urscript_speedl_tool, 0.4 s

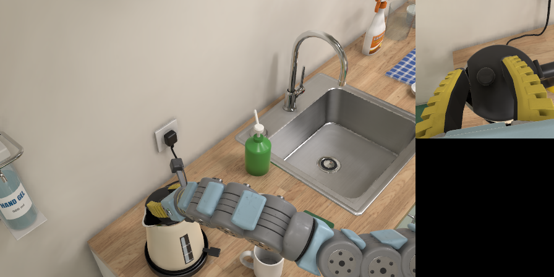R -153 817 638, -53 64 55, 71 -1 70, 45. Camera 1976, -4 69 72, 100 5 0

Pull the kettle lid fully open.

speedl(in_tool([-0.001, 0.001, 0.035, -0.01, 0.00, 0.01]), a=5)
rq_move(133)
